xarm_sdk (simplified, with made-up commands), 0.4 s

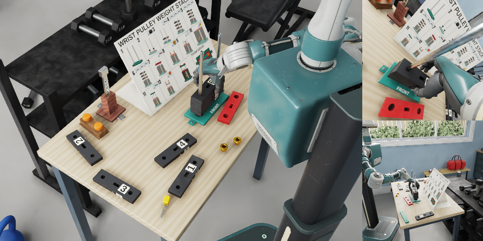R 489 0 108, 8 -9 -99, 86 50 2, 56, tips 15 11 124, 23 83 126, 6 82 125, -10 40 65, -22 39 59. Base. Camera -425 539 1108, 60 -29 -75, -43 -90 0
arm.set_servo_cartesian([489.0, -0.3, 107.6, 178.9, 6.9, 120.0])
arm.set_gripper_position(500)
arm.move_thumb(14.8, 10.9, 124.2)
arm.move_index(23.5, 82.7, 125.7)
arm.move_middle(6.1, 82.1, 125.0)
arm.move_ring(-9.6, 39.9, 65.5)
arm.move_little(-21.6, 39.3, 59.2)
base.move(0.0, 0.0, 0.0)

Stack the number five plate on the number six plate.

arm.set_servo_cartesian([458.0, -18.3, 144.9, 178.9, 6.8, 119.7])
arm.set_gripper_position(498)
arm.move_thumb(14.7, 11.1, 124.3)
arm.move_index(23.5, 83.5, 125.3)
arm.move_middle(6.1, 82.4, 124.9)
arm.move_ring(-9.6, 39.8, 66.4)
arm.move_little(-21.0, 39.5, 59.1)
